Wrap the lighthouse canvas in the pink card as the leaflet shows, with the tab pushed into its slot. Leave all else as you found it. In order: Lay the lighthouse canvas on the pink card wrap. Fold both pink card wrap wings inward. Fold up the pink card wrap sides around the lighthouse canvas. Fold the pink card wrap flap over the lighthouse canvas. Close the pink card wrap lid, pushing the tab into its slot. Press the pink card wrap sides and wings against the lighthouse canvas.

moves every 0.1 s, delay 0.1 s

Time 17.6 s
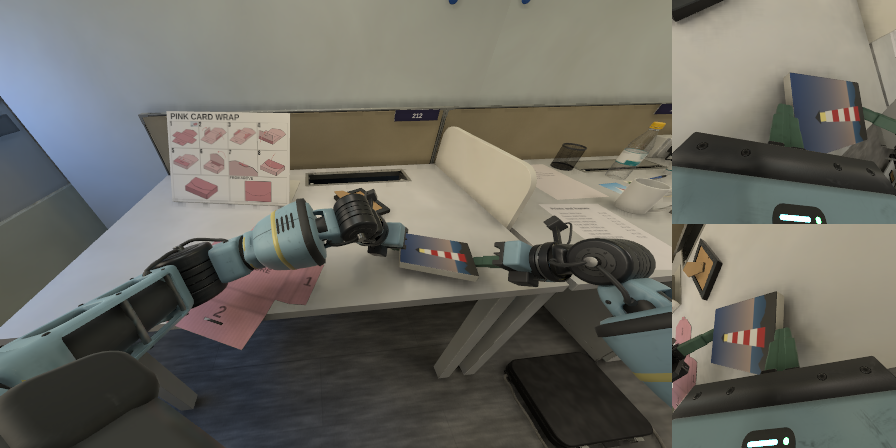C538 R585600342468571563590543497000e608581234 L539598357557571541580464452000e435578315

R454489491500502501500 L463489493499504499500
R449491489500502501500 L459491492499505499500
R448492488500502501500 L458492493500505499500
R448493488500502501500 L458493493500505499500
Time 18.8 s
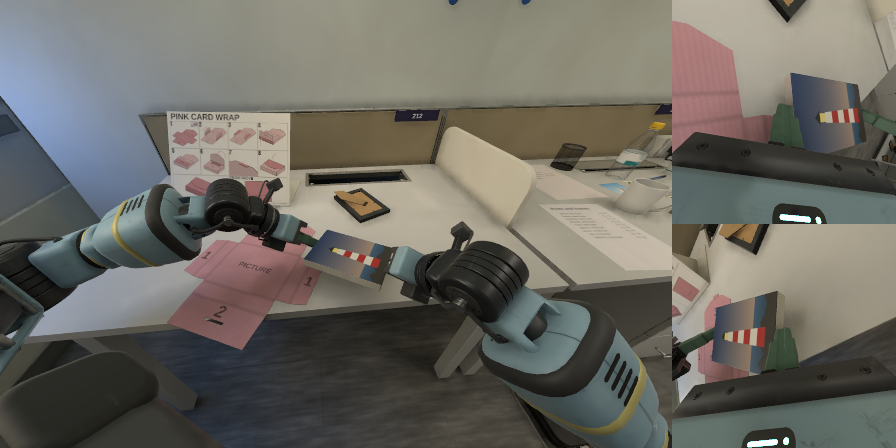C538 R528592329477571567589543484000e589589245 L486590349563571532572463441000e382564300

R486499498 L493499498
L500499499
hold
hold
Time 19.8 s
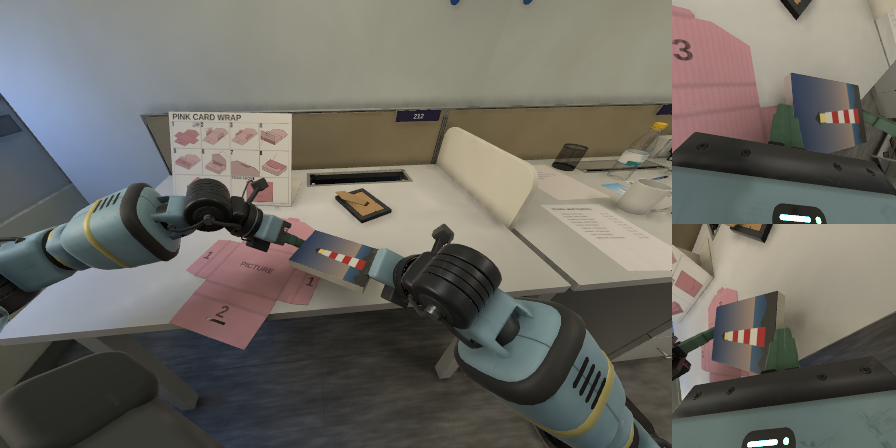C538 R522591328478571567589543483000e585590248 L480589349563571532572463441000e377561296

B497507503
B496508504
B496509505
B495510505
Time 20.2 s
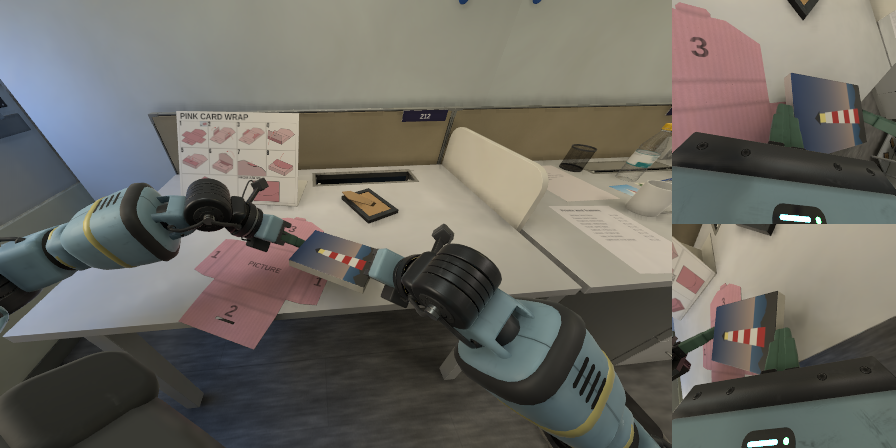C538 R522591328478571567589543483000e585590247 L480589349563571532572463441000e377561296

B495510504
B496509504
B497508504
B497507504
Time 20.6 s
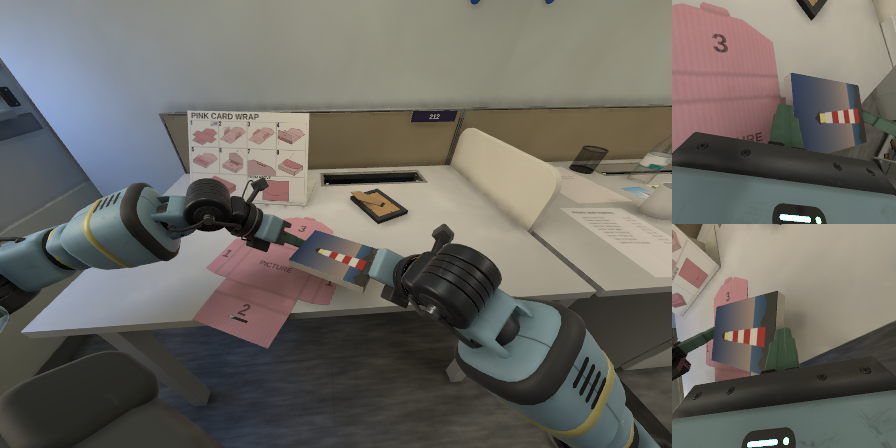C538 R523591328479571567589543483000e585590248 L480589349563571532572463441000e378562297

B497507503
B497506503
B497505502
hold
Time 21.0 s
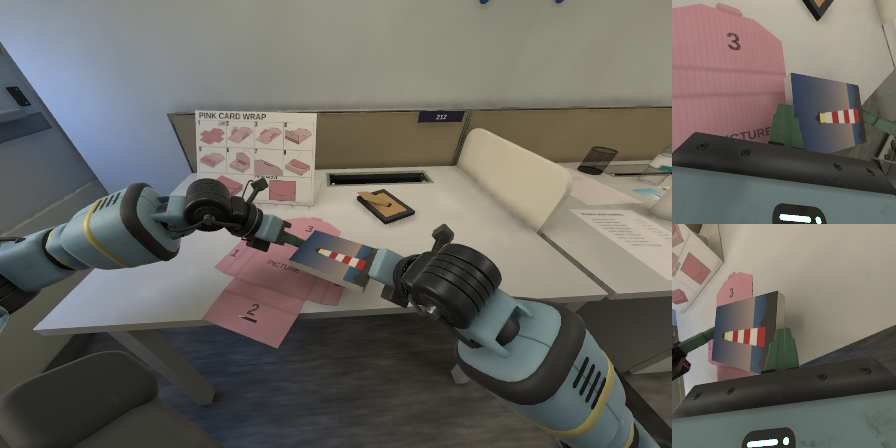C538 R522591328479571567589543483000e585590248 L480589349563571532572463441000e378561297

B499501501
hold
B500502501
B499503501
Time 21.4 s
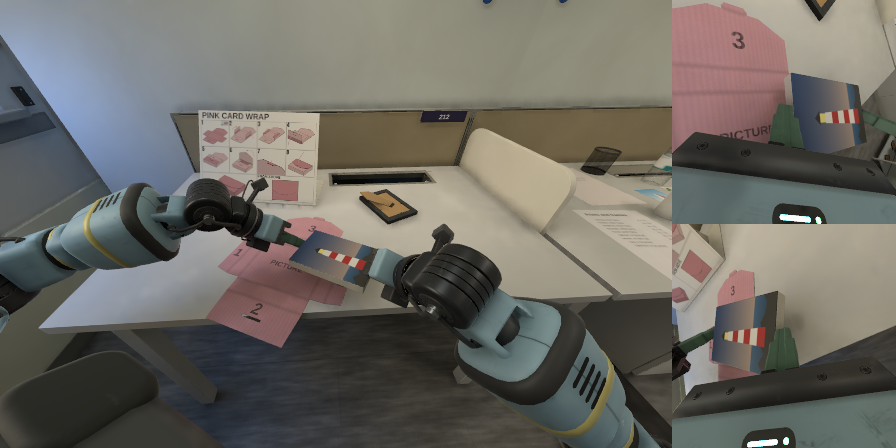C538 R522591328478571567589543483000e585590248 L480589349563571532572463441000e377561296

B498505502
B497506503
B497507503
B496508504
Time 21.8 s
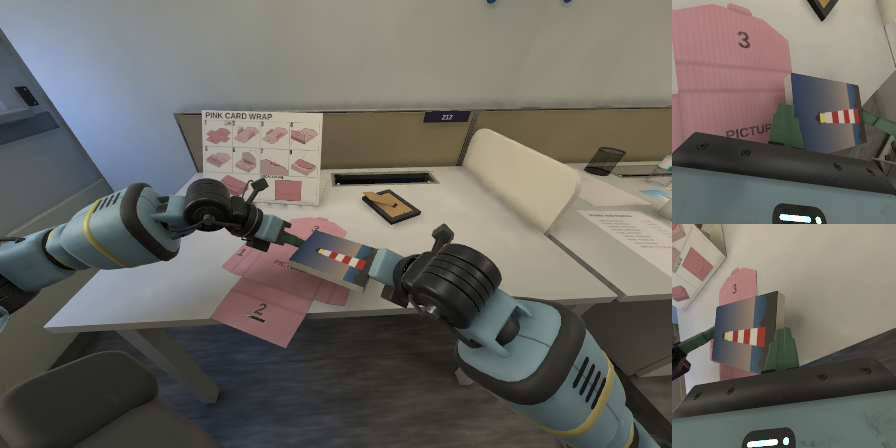C538 R522591328478571567589543483000e585590248 L480589349563571532572463441000e377561297

B496509504
B496509504
B496509504
B496509504
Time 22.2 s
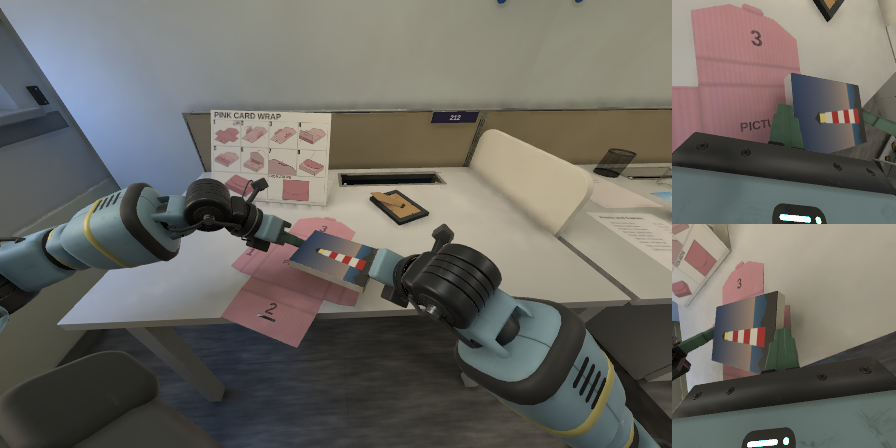C538 R522591328479571567589543483000e585590248 L480589349563571532572463441000e378561297

B496509504
B496508504
B496508504
B497507504
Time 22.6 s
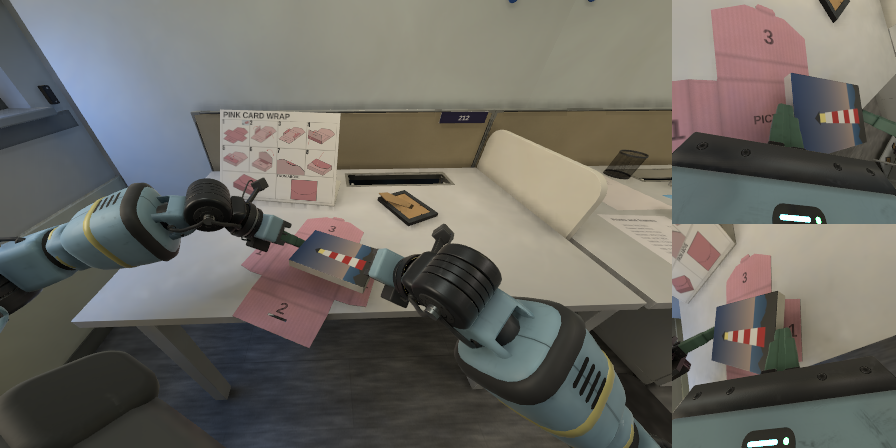C538 R522591328479571567589543483000e585590247 L480589349563571532572463441000e378561296

B497506503
B498504502
B499503501
hold
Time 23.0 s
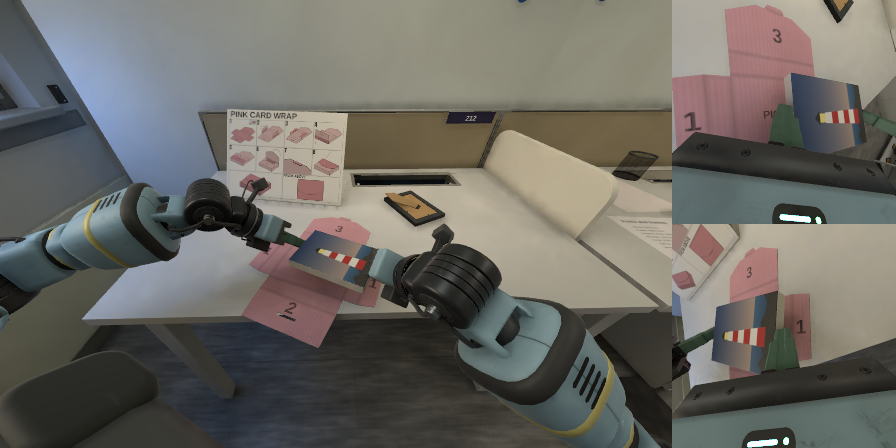C538 R523591328479571567589543482000e585590247 L480589349563571532571463441000e378561296

hold
B499502501
B498504502
B497506503
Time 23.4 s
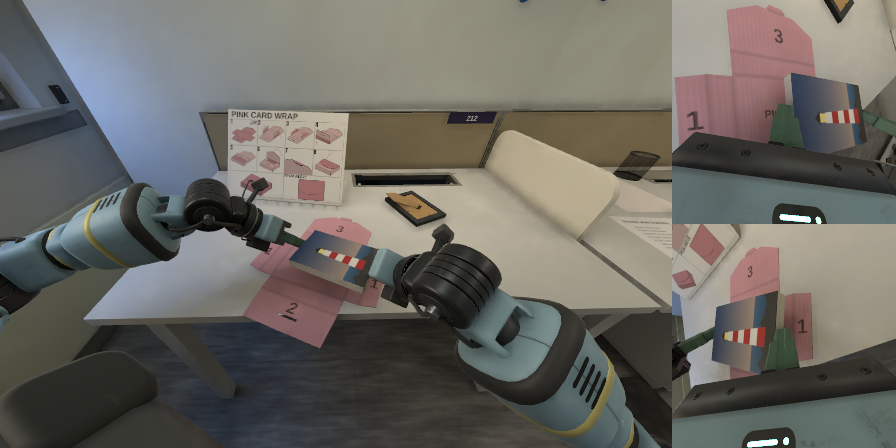C538 R522591328478571567588543483000e585590248 L480589349563571532572463441000e377561296

B496507503
B496508504
B496508504
B496509504
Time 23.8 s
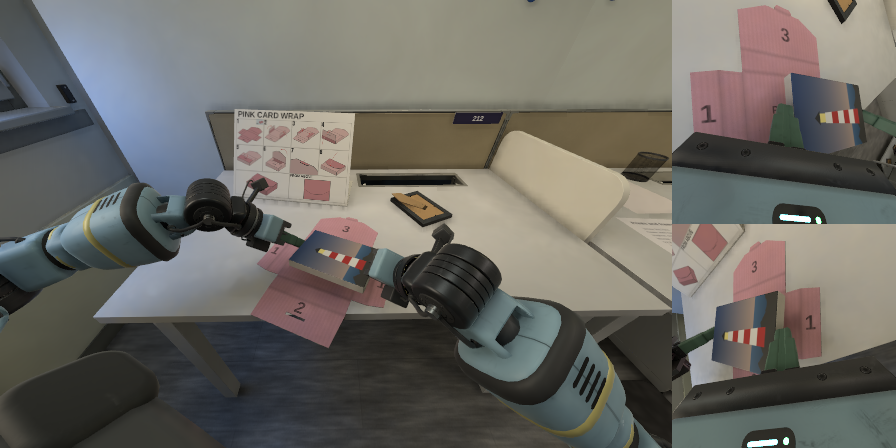C538 R522591328478571567589543483000e585590248 L480589349563571532572463441000e377561297

B496509504
B496509504
B496508504
B497507503
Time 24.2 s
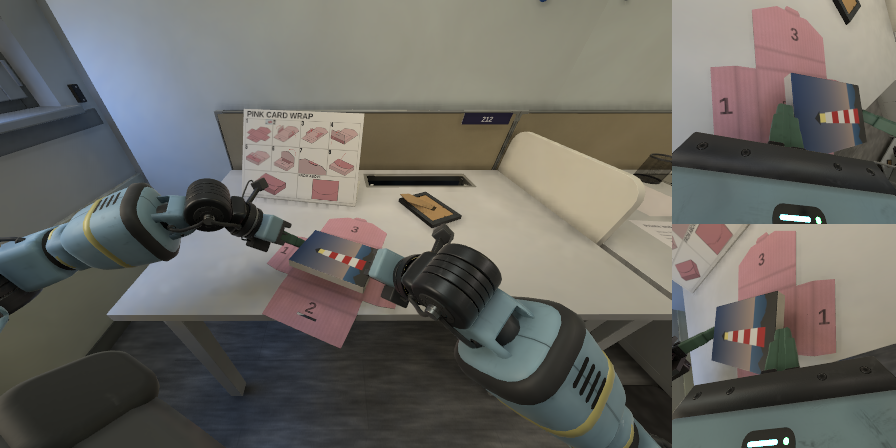C538 R522591328479571567589543482000e585590247 L480589349563571532572463441000e377561297

B498505503
B499503502
B499502501
hold
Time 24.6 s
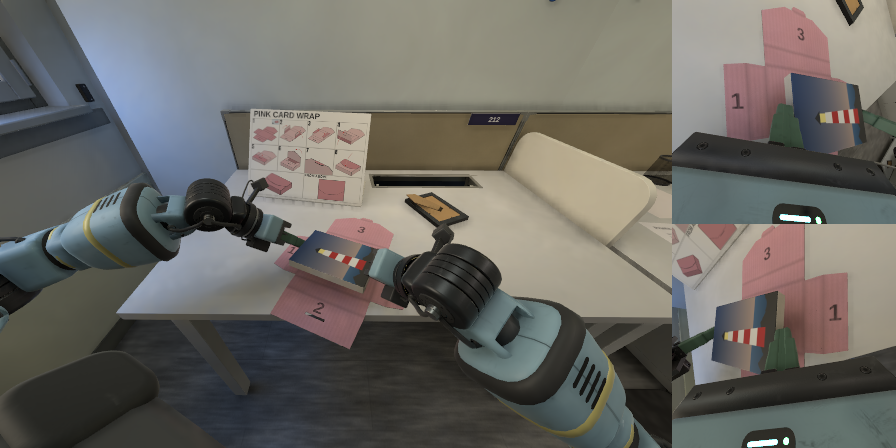C538 R523591328479571567589543482000e585590248 L480589349563571532571463441000e377561296

hold
hold
R498500502
R499504504 L505504501
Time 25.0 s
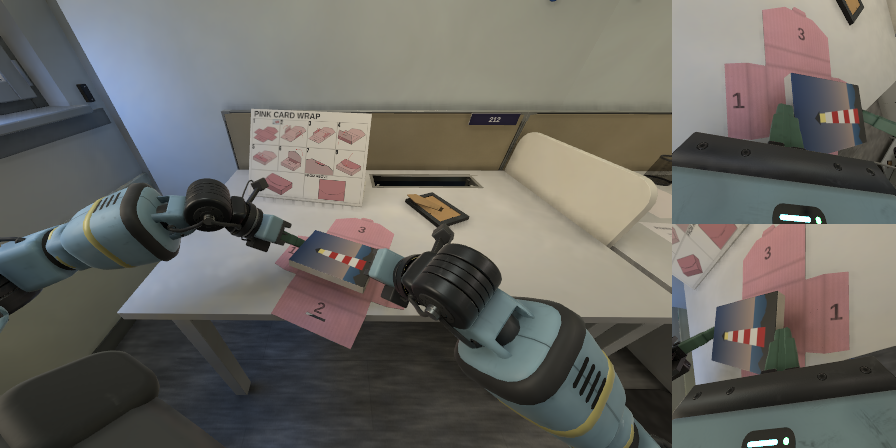C538 R522591328479571567589543482000e585590248 L480589349563571532572463441000e377561297

R501508507 L506509504
R503515512501498501500 L508516509
R505520516 L510521512500500500500
R505521516 L510521511499499500500
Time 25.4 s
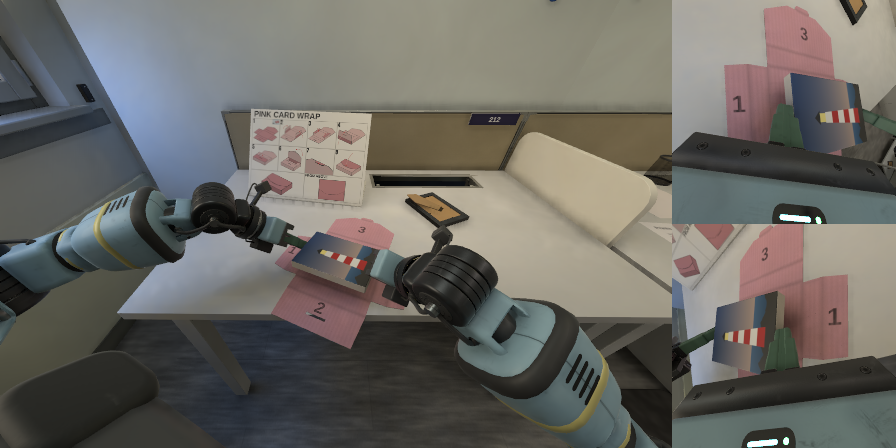C538 R524595330478571567589543483000e586591247 L481593351563571532571463441000e379564297

R504518513500498500500 L509518509
R501514508 L507514505500500499500
R499510504 L505510501
R497506502 L504506499
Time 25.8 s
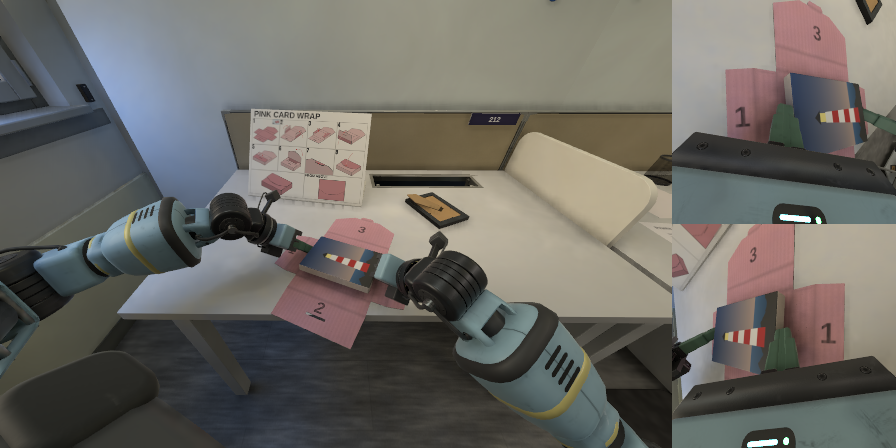C538 R527602335477572566589543484000e586592245 L484601356562571533573463442000e383568299

R497503501 L503504499
R497502501
hold
hold
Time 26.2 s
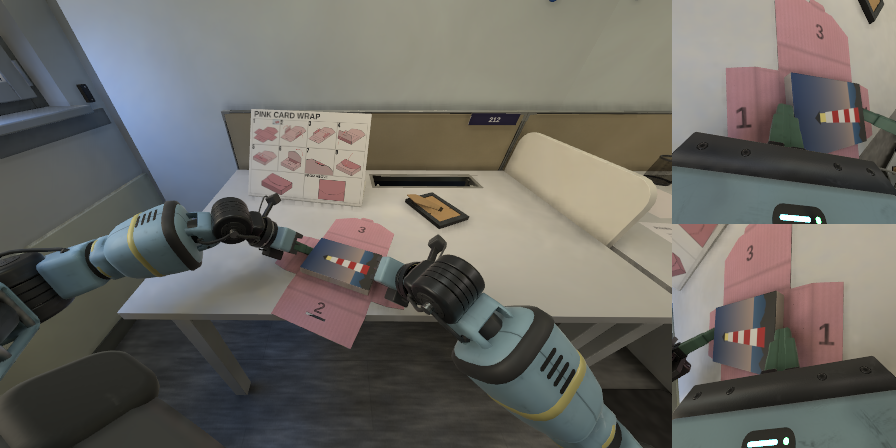C538 R527604336477571566589543484000e586593245 L484602356562571533573464442000e383569299

R499501500 L501502500
R503501499 L498501501
R508499496 L492500504
R514496494501499500500 L486498507
R518494492501498499500 L481495509501502500500
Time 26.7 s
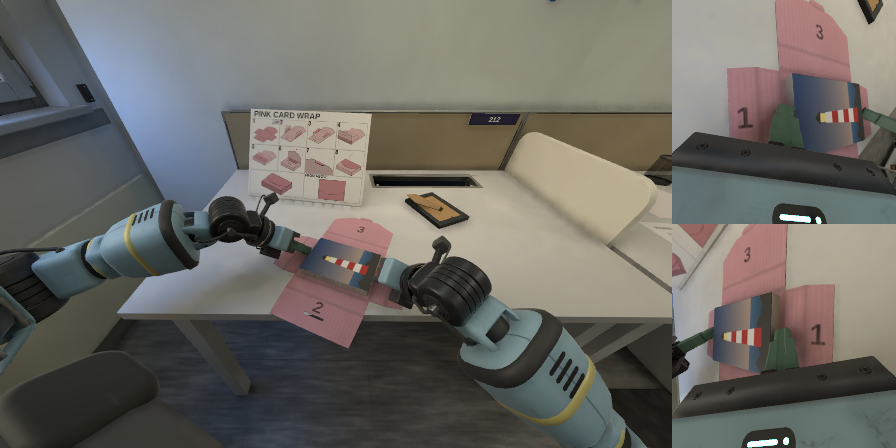C538 R529604334476571566589544485000e587593243 L481602357563571532572463442000e382568298

R520493492502495498500 L481492509502506499500
R516495495505490497500 L485494507504512498500
R511498497507485495500 L491497504507518497500
R507500498508483494500 L494500503508521497500
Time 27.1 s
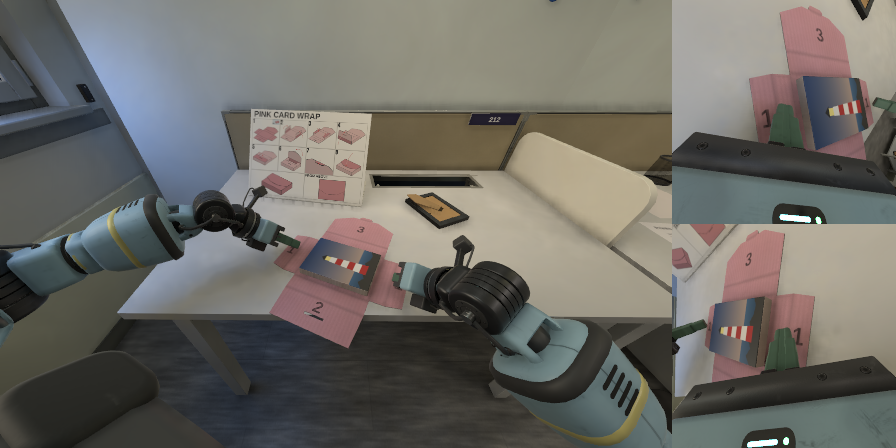C538 R536601332471568567591541497000e594592239 L475599360568568527563465431000e378565296

R506500499509482494500 L494500502509522497500
R506500499509481494500 L494500501509522497500
R507500498509481494500 L494500501509522497500
R507500498509482494500 L495500501509522497500
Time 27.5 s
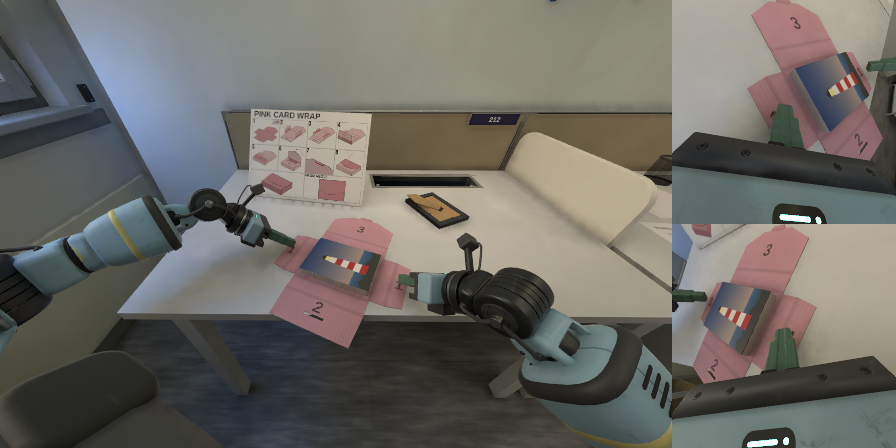C538 R539601331459563566591531527000e601590234 L472599360577562512536473411000e378567295

R506501498509482494500 L494500501509522497500
R506501498509482493500 L494500501509522497500
R507500497509482493500 L494500501509522497500
R507501497508482494500 L493500501509522498500
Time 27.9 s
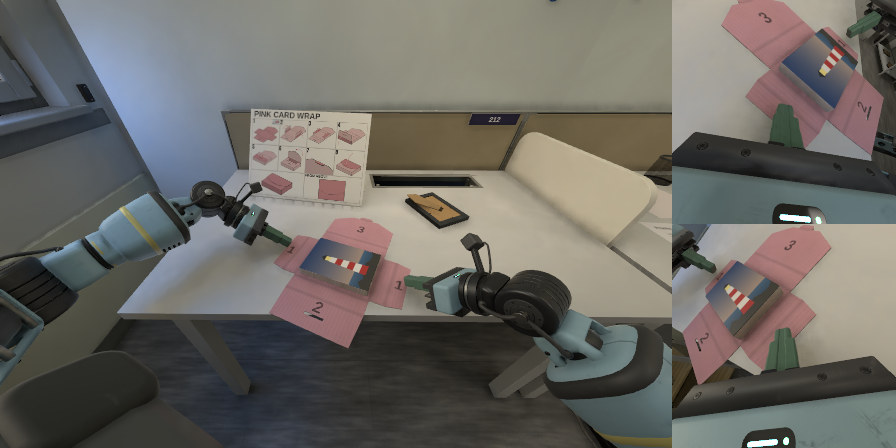C538 R541601330447559561582517554000e607587231 L469599361581558494504484401000e383571298

R506501497508482494500 L493500501509522498500
R505502498508483494500 L494501501508520498500
R505503499507485495500 L495503500506517498500
R503506499505491497500 L497506500504511499500
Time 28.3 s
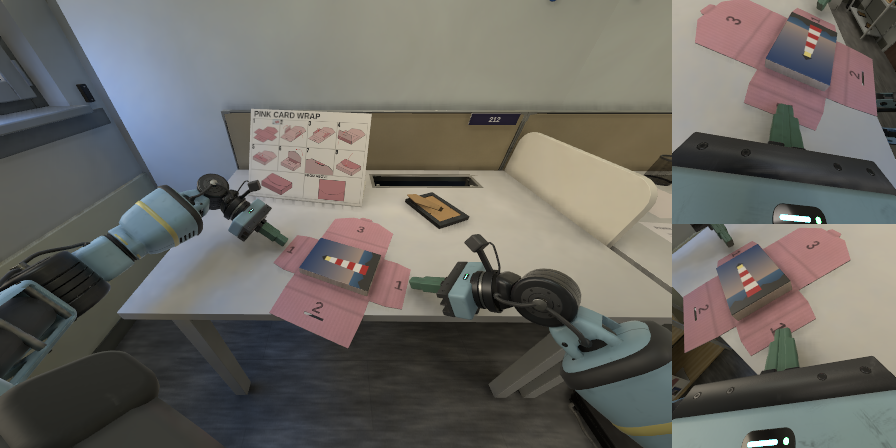C538 R544602329438558554568505573000e609584231 L467599361579557479477496403000e390573303

R500508500502496498500 L500508500
R499508500 L501508499501501500500
R499506500 L500507499
R499504500 L500504500
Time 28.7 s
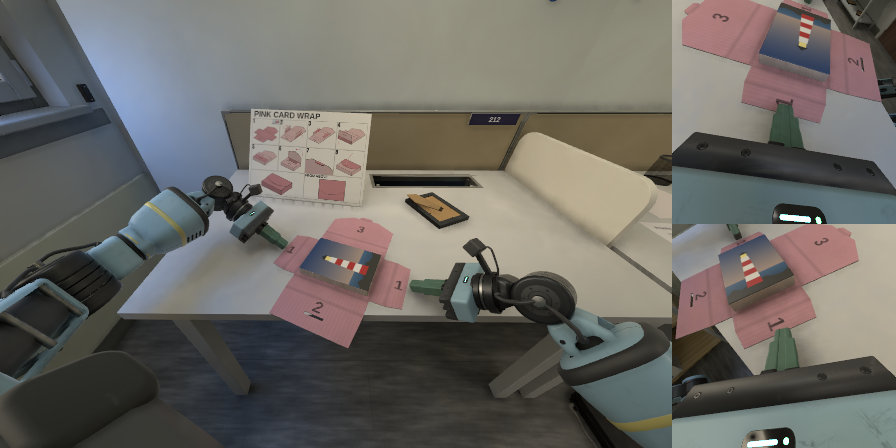C538 R544605329435557550561500579000e608585231 L466602361577557473467500406000e394574305

hold
hold
R496502501
R493502501 L501503500
R490502502500499500500 L503503500500501500500
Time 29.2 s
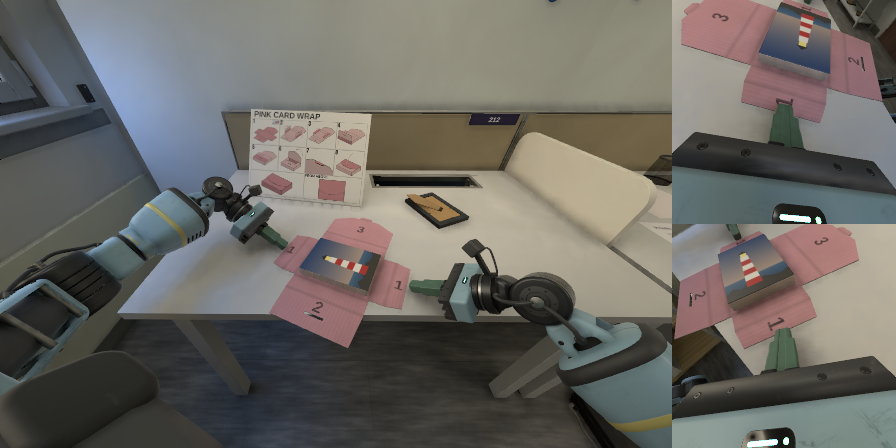C538 R544605329436557550561500579000e608585231 L466603361577557473467501406000e394574305

R489502504 L505503499
R490502505 L507502498
R492500504 L508501497
R493496503 L509497497
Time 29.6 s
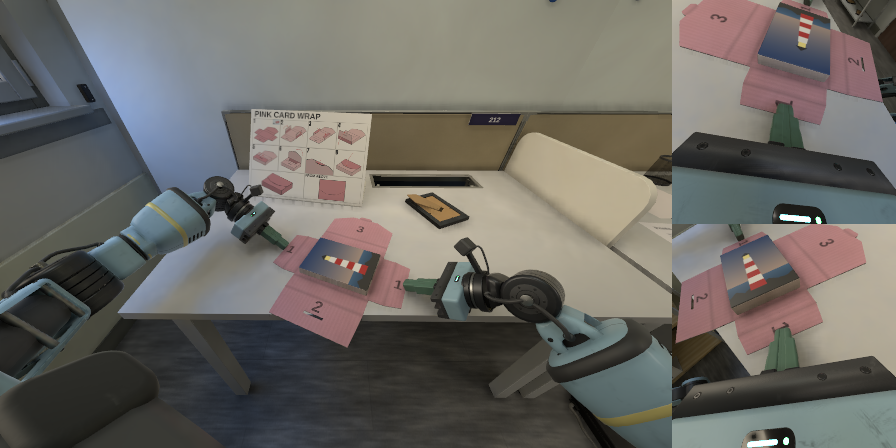C538 R541605330435558550561500579000e607585233 L467603361577558473466501406000e394574305

R492491503 L509491497
R489486503 L511487495
R487485504 L513486494
R484488505 L515489493
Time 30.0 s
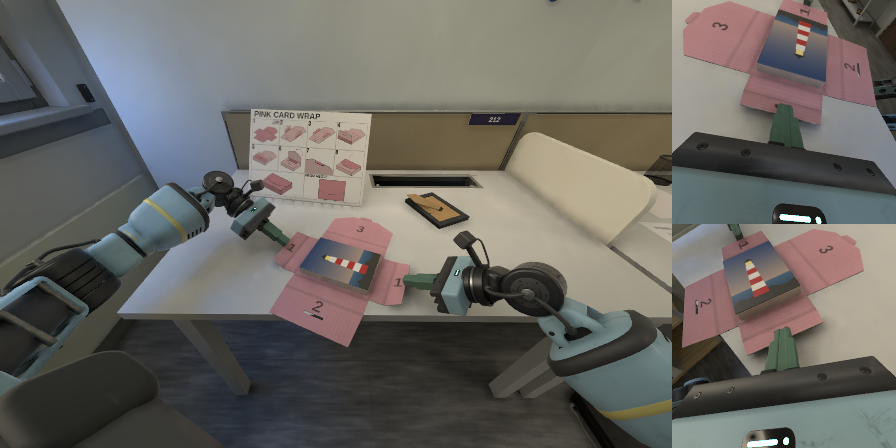C538 R540602330436558550561499579000e607584234 L468599361577558473466501406000e394573305

R483492506 L517493493
R483497506 L517498492
R483501506 L518502492
R484506505 L517507492
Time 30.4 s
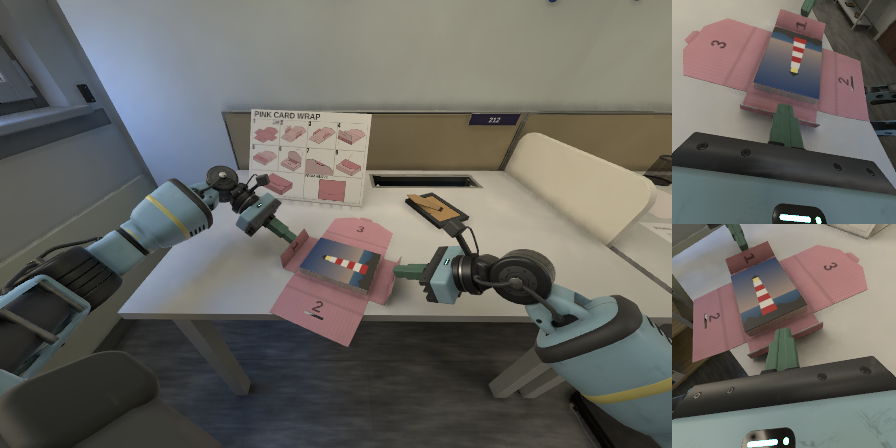C538 R534597333435557551561499579000e604582238 L474594358577557473466501406000e394573306

R485510505 L515511493e503503501
R487514504 L512515495
R490517503 L508517496
R495518501 L503518498
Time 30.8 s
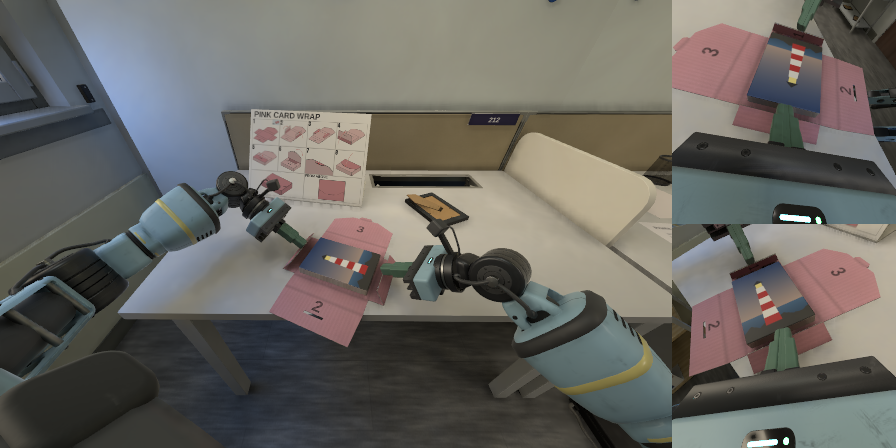C538 R528599336435556551561499579000e600583242 L480596355578556472466501406000e396574306

R499514501 L501515500
R500508500 L500509500500500501500
R501505500
R501503500 L500504500
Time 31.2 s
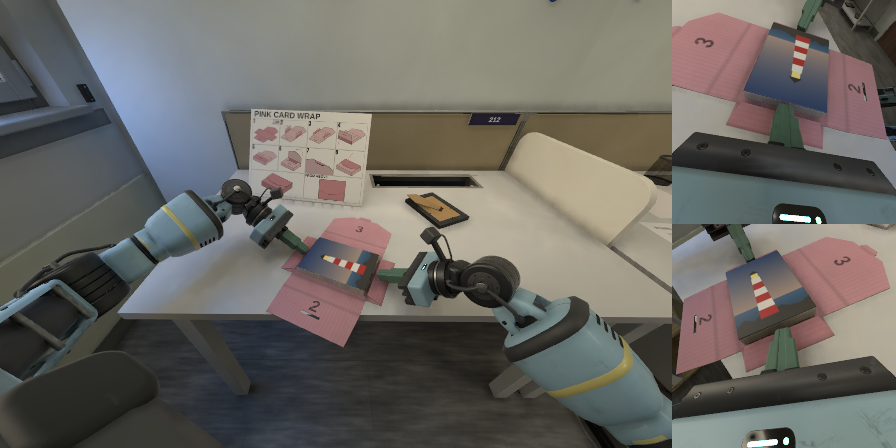C538 R527604336435557550561499579000e598585241 L481601355577557472466501406000e396576306

hold
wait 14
L500503499
R501499500 L499502499
R503495499 L497497501
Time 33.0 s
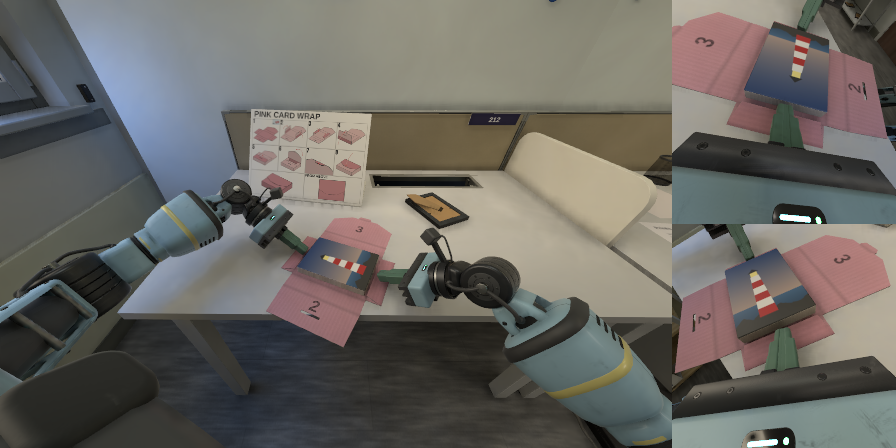C538 R527604336435557550561500579000e598585241 L480601355577557472466501406000e396576306

R506491498 L495493502
R509493497 L492493504
R511498495e509496494 L489498505
R512504495 L487504506
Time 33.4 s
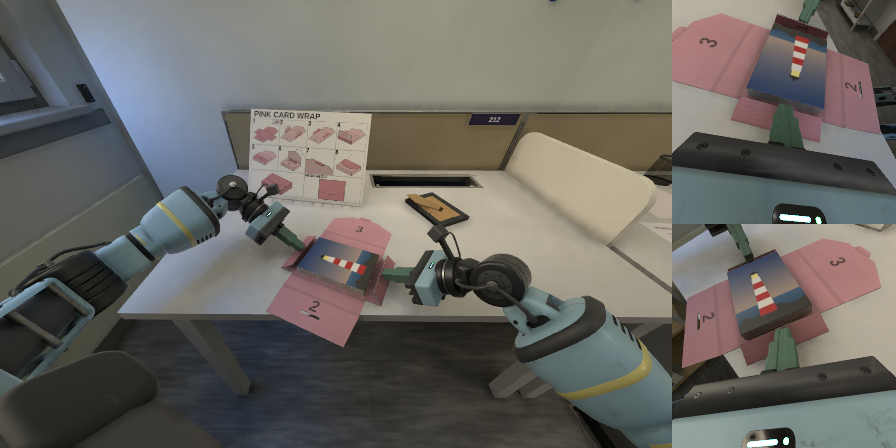C538 R530601334435557550561500579000e600584240 L478599356577557472466500406000e395575306

R512507495 L488507506
R511507496 L490507505
R509504497 L492504503
L495502502
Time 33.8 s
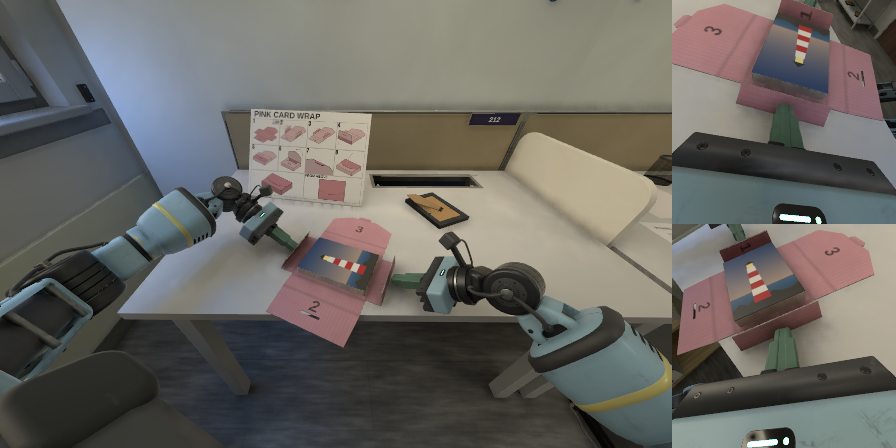C538 R535604332435557550561500579000e604585237 L473602358577557472466500406000e395575305

hold
R500500500 L500500500
hold
hold
hold
